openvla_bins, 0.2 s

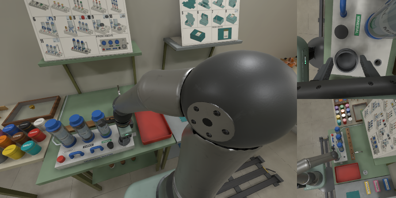R -131 195 574, -15 77 62, -44 -61 65, 63. Base. Camera 602, 0 -73 -69

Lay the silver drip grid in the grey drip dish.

135 105 133 131 135 125 137 128 128 128
